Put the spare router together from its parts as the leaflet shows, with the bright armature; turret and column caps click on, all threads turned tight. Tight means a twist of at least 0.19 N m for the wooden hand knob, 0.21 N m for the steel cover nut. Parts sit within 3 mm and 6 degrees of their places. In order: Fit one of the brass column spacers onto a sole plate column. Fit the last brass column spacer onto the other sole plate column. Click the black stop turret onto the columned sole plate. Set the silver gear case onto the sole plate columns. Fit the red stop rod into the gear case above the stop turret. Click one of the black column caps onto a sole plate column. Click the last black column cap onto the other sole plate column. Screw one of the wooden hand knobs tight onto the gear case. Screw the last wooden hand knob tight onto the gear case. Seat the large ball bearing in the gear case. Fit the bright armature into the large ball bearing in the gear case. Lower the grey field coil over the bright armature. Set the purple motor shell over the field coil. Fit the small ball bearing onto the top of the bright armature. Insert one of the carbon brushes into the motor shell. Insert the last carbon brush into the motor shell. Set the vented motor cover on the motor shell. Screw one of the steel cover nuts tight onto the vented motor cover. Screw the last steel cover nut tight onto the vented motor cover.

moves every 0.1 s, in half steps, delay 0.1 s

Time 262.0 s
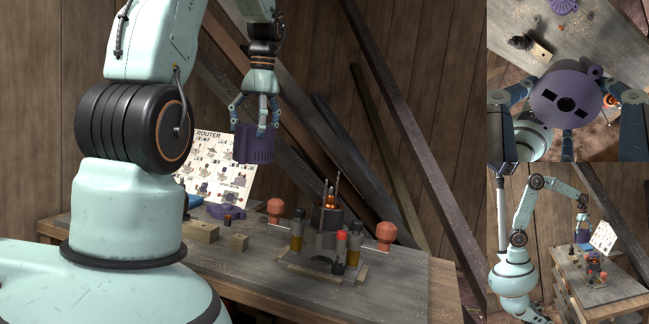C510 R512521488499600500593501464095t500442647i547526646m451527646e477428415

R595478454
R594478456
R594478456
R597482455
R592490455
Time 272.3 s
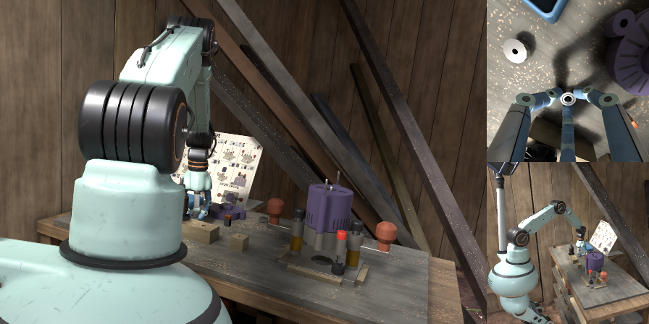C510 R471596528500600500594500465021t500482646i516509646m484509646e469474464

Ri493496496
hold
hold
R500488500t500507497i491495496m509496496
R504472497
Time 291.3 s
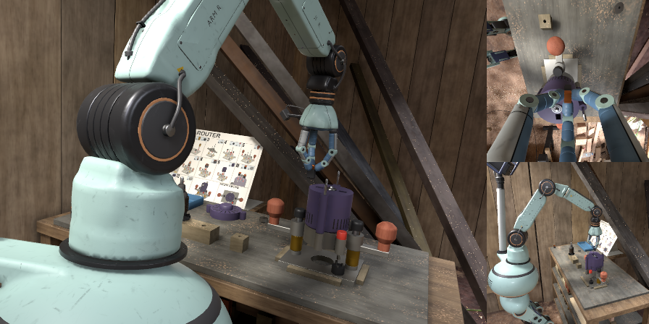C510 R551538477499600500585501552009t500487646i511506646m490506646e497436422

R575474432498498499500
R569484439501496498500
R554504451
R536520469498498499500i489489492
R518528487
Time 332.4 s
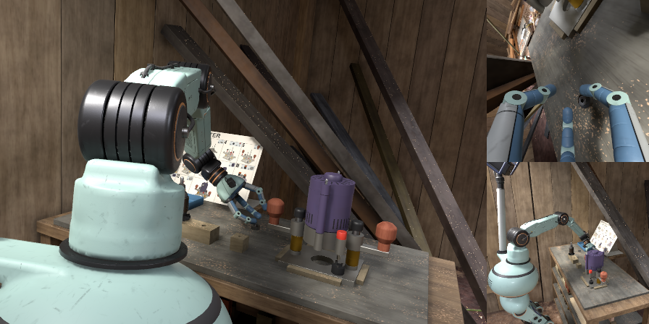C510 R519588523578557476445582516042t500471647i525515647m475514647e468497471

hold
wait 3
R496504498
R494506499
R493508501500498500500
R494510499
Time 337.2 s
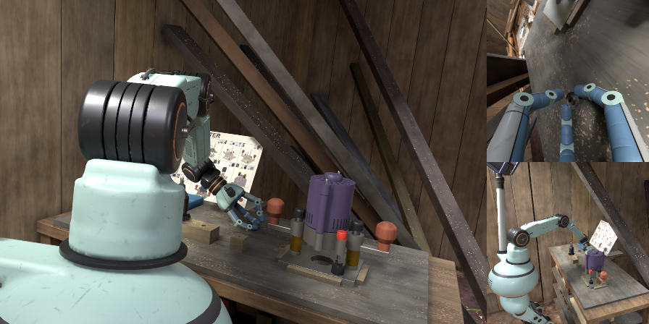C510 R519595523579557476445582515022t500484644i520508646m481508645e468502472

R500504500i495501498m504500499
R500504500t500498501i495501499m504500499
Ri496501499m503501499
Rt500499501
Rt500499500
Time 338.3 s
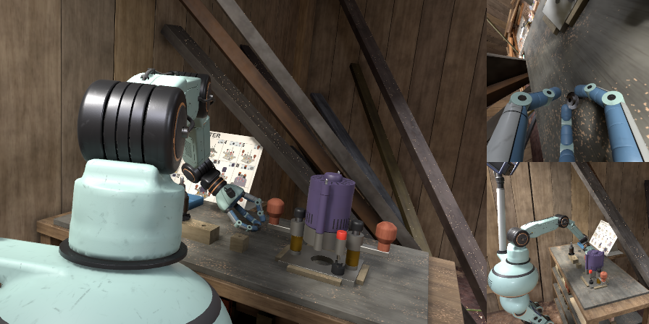C510 R519595523579557476445582515026t500479645i521508646m481508646e468503472

hold
Ri497501499
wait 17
R500504500
R500508500
hold
Rm502503500
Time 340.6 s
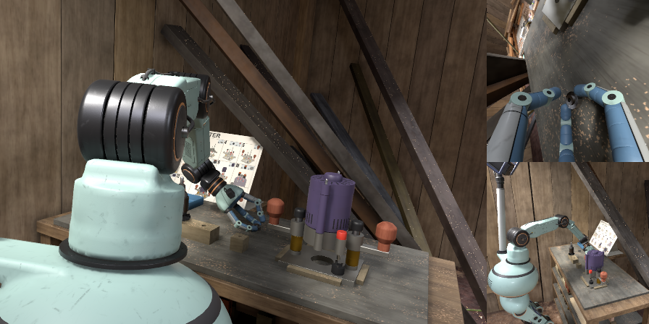C510 R519596523579557476445582515026t500479645i521507645m481507645e468503472

Ri496503500
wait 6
Rt500501500i495502499m504502499
R503502499t500504498i491500497m508500497
Rt500505498i490500497m509500497
hold
R500498500
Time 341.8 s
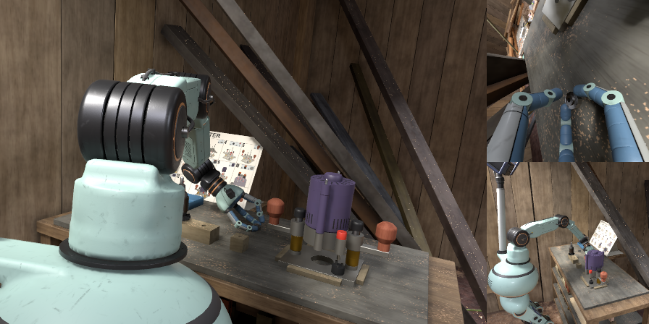C510 R519596523579557476445582515022t500483644i520507645m481506645e468503472

R500494500502500501500
R503490499503500508500
R503490499505500516500
R503490499507500522500
R505490498508500524500
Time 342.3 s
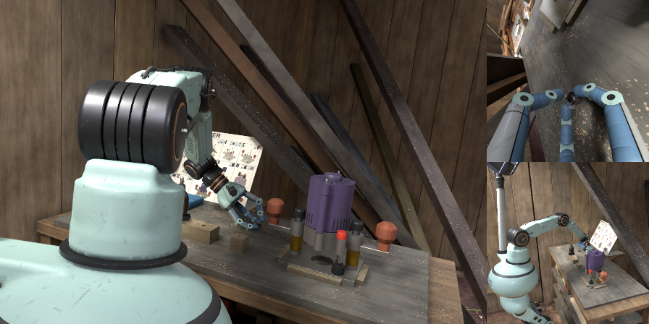C510 R519594523575562477440578517022t500484643i520507645m481508645e469498471

R505490498508500529500
R505490498509500531500
R505490498510502534500
R505490498511502535500
R507490499511500535500
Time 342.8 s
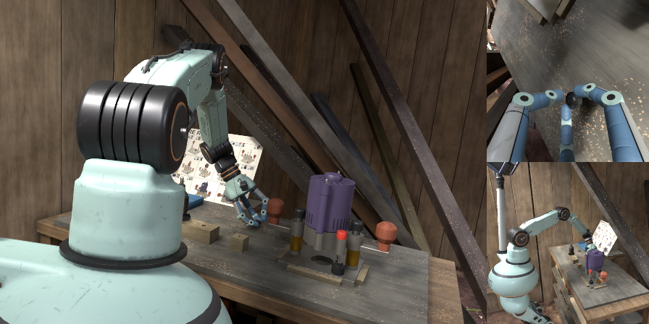C510 R520593522556581483422558523022t500484643i520507645m482508645e476485468

R507492499511500537500
R506494496512500538500
R506496496512500538500
R507498499511500537500
R505502498511500537500
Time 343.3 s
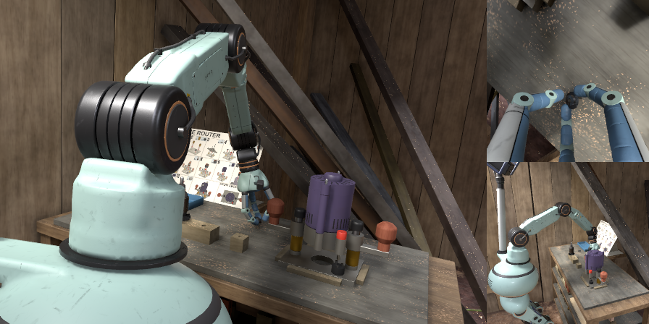C510 R520591522525596492408526528022t500484643i520507645m482508645e486476462

R506502496511500537500
R506502496511500535500
R505502498511500532500
R505502498511500532500
R504504500510500530500
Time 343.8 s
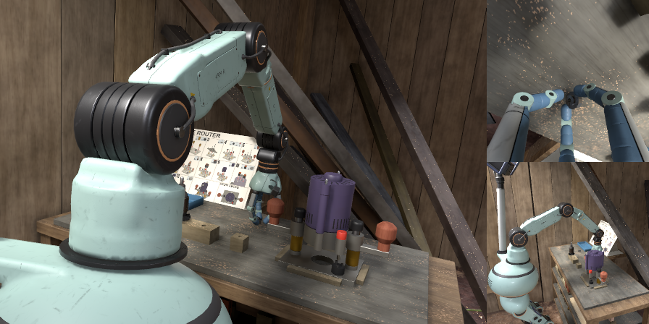C510 R521592522493600501404493529022t500484643i520507645m482508645e497476459

R503504499509500527500
R503502499508500524500
R504502497507500522500
hold
R500500500
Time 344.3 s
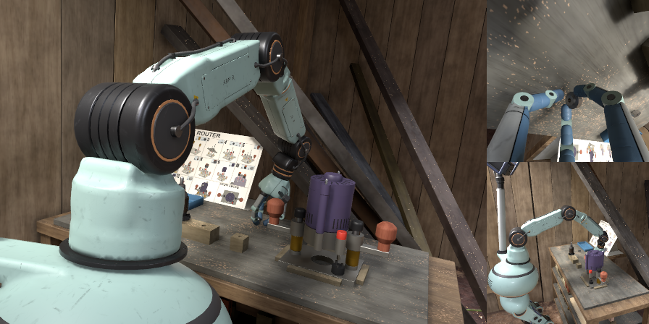C510 R521592522469595509409468527022t500484643i520507645m482508645e505481457

hold
hold
hold
R501506498502500505500
R501510498504500511500
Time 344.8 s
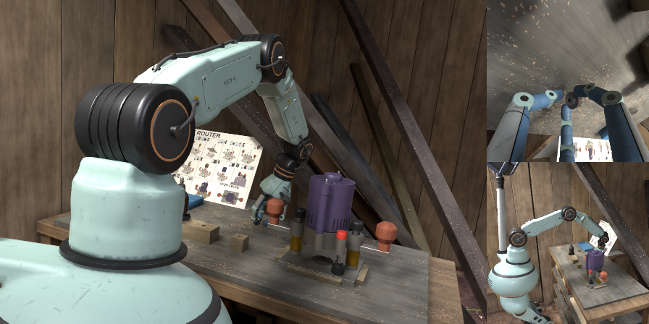C510 R521592522468594509410467527022t500484643i520507645m482508645e506481457

R502512501504500511500
R502510501501500507500
R501510498
R501508498
R503506499
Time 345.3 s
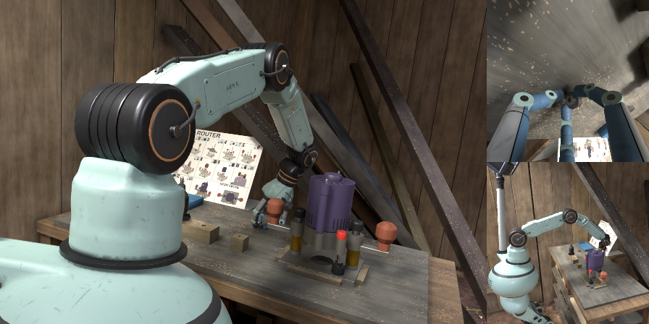C510 R521595522462592510412460527022t500484643i520507645m482508645e508485457

hold
R503502499t500499501
R503502499i491499497
Rt500496502i494500498m505500499
R502500501t500491503i499503500m500503501
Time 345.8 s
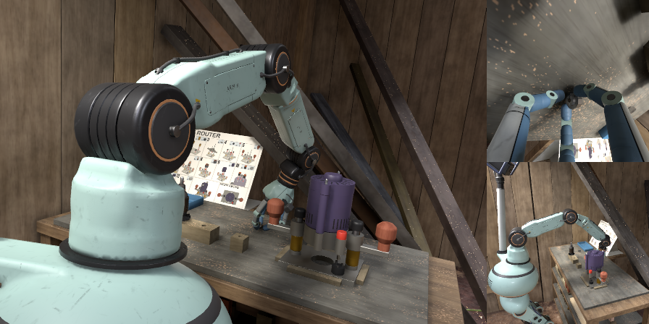C510 R522596522462592510412460527021t500486643i520507645m482508645e509486457

R500498500t500488503i503505501m496505501
R500498500t500488503i503506501m496505501
Rt500488504i502505501m496504501
R503500499t500487504i502503501
R503496499t500486504i501501500
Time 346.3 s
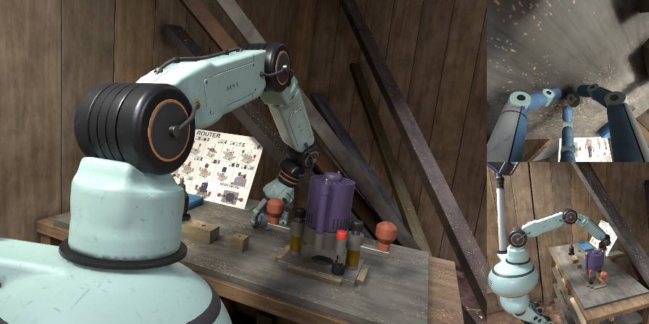C510 R522595522462592510412460527032t500480644i523513646m477513647e509485457

R500494500t500485504i501500500
R500496500t500486503
hold
Rt500491502
hold
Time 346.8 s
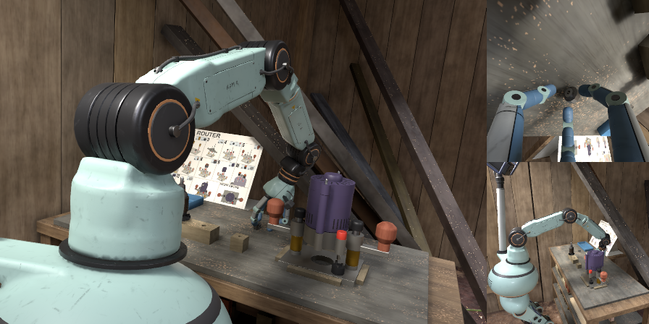C510 R522593522462592510412460527041t500470647i524514647m476514647e508484456

Rt500493502
hold
Rt500490502i503502500m497502500
R500502500
R500498500i502501500
R501496498
R501494498
R500496500501494498500t500497501
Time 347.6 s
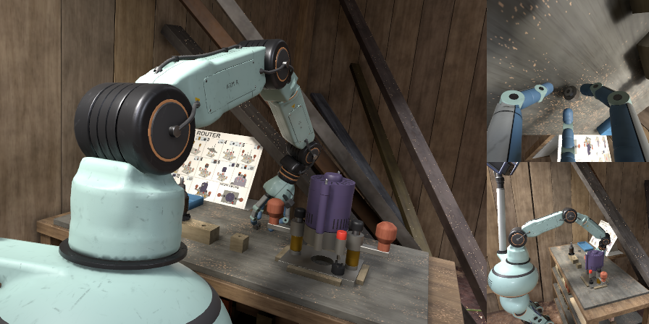C510 R522592522462592510412460527049t500464648i526515647m473516647e508483456

R500498500501488494500t500500499
R498500499502478487500t500506499
R496500498502470483500t500507499
R496498498501468480500t500506499
R498498499501468480500t500503499
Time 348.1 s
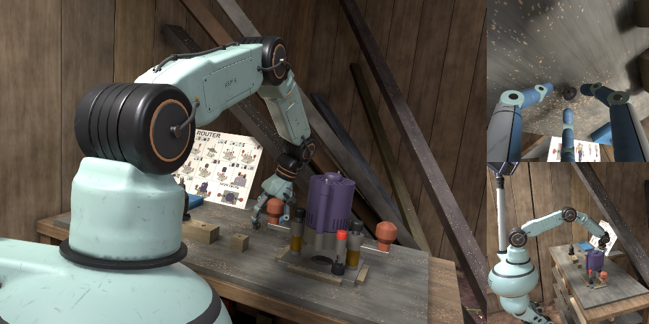C510 R522592521468594506406467512048t500466648i526515647m473516647e506482457

R498498499500468482500
R496498498500466482500
R496498498501466480500
R496498498503468481500
R496500498503468481500
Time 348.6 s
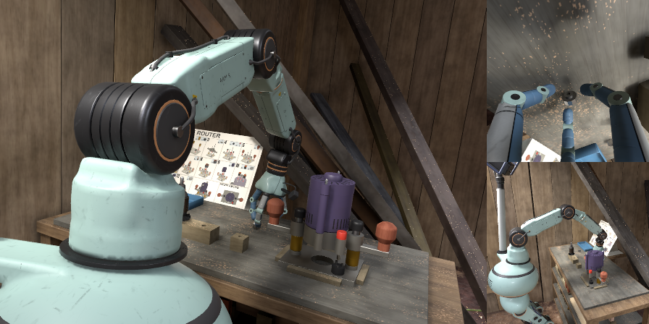C510 R522592521486599500403486479046t500469647i526515647m473516647e499477458

R499500497501468480500
R499498497501474485500
R498500499501484489500
R498504499500492496500
R500508500
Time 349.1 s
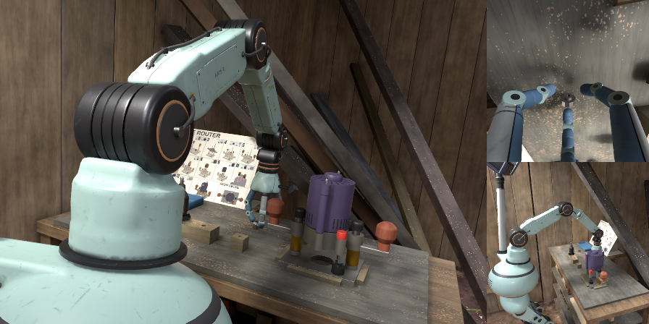C510 R522592520498600500409499458046t500469647i526515647m473516647e496474458

R504510497
R504506497
R504502497
R504500496
R504498496
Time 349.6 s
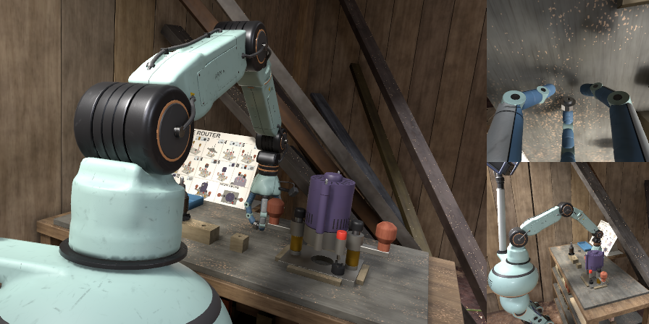C510 R522593520499600500410499457046t500469647i526515647m473516647e496475458

R506496496
R506496496
R506496496
R507496495
R505498494
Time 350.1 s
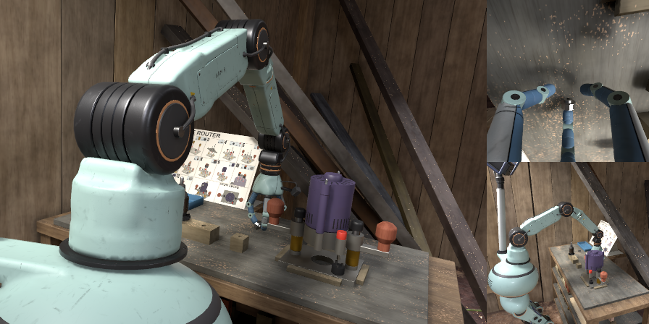C510 R524592519499600500410499457046t500469647i526515647m473516647e497474458

R504498496
R505498498
R503496499
R500494500
R496492503
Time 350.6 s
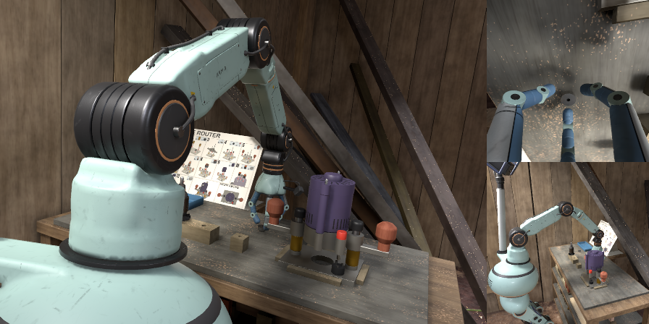C510 R525591518499600500410499457046t500469647i526515647m473516647e497473457

R493494505i499499500m501499500
R490496506t500504499i494497498m506496498
R490496506t500503500i498499500m503498500
R494496504t500505499i494497498m506496498
Rt500499500i501500500m500500501
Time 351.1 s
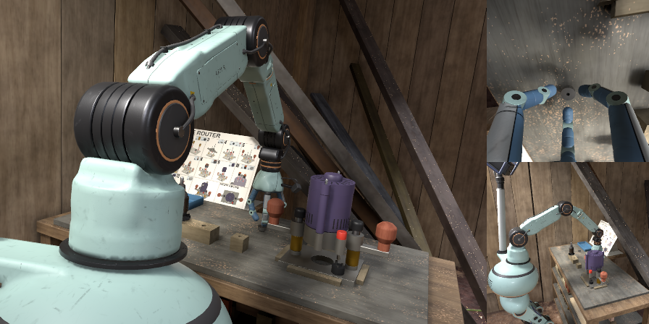C510 R523590519499600500410499457039t500472646i523514646m477513646e496473457

Rt500499500m499501500
Rt500499501i503501501
hold
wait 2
R497512501501500498500
R495524502
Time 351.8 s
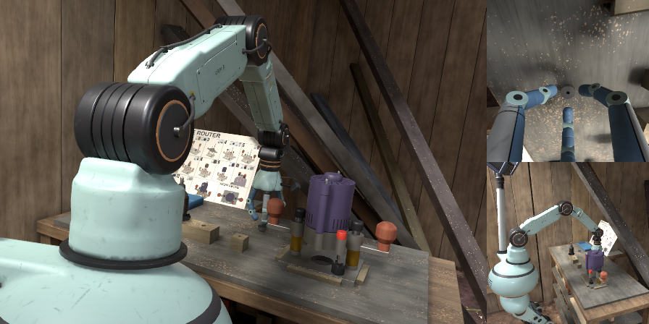C510 R523590519499600500410499457039t500472647i524514646m476514646e496473458

R496530500
R500526500
R500516500501500498500
hold
hold
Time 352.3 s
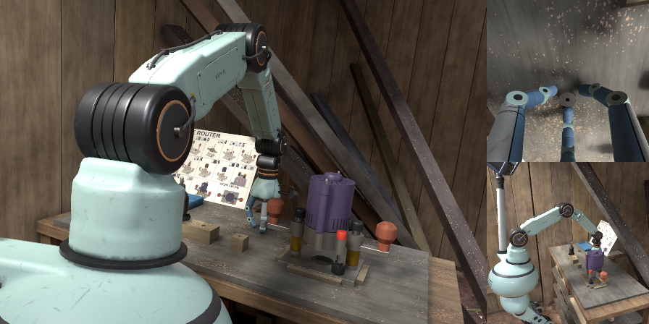C510 R523596519500600500410500457039t500472647i524514646m476514646e496476459

Rt500507500i495498500m504497500
Rt500513500i490495500m510494500
Rt500513500i490494500
Rt500506500i490494500m510494500
Rt500503498i497498498m503498498
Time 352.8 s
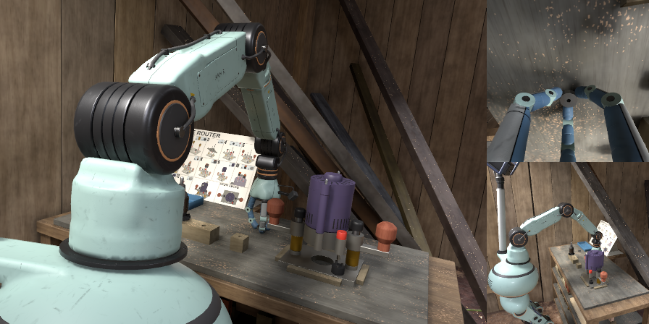C510 R522596519500600500410500457023t500482648i518510647m482510647e496476459

Rt500507496i493496495m508495495
Rt500512494i488494492m513493492
Ri487493492m514492492
Ri487493494
hold
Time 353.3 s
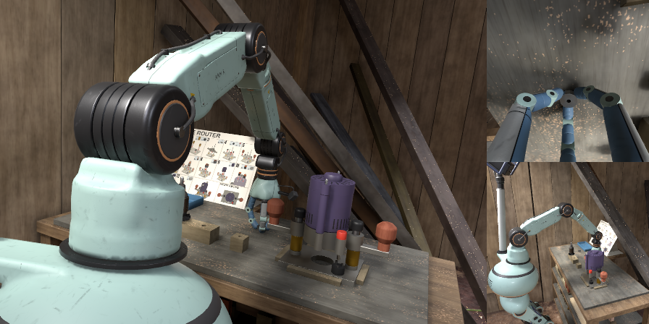C510 R522596519500600500410500457021t500483647i517509646m483510646e496476459

Ri488494494
Ri487494494
hold
R500498500
R500488500
R500474500
